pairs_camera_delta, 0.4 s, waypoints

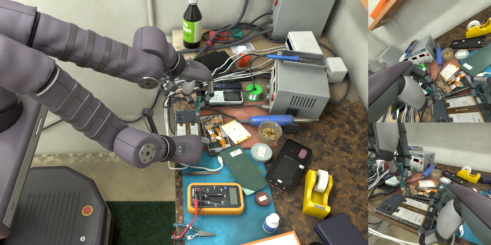R 8 69 914, 3 16 99, 100 -7 -2, 39, tips 16 4 134, 15 81 135, 7 35 80, -9 32 70, -22 32 62. L 40 -58 908, 6 64 77, -94 30 -17, 3, tips 15 -33 139, 24 -49 140, 7 -54 141, -9 -29 61, -22 -33 54. Camera 1549, 1 -63 -78

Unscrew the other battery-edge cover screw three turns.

R: position x=+0 y=+0 z=+1 rotation rx=+0.0 ry=+0.1 rz=-0.2 grip=-16 thumb thumb_x=-2 thumb_y=+4 thumb_z=-1 index index_x=+0 index_y=-6 index_z=-1 middle middle_x=+0 middle_y=+0 middle_z=+0 ring ring_x=+0 ring_y=+0 ring_z=-1 little little_x=+0 little_y=+0 little_z=+0 | L: position x=-1 y=+3 z=+3 rotation rx=+0.3 ry=-2.9 rz=-3.3 grip=-3 thumb thumb_x=+1 thumb_y=-7 thumb_z=-2 index index_x=-1 index_y=+2 index_z=-1 middle middle_x=-1 middle_y=+6 middle_z=-3 ring ring_x=+0 ring_y=+0 ring_z=+0 little little_x=+0 little_y=+0 little_z=+0
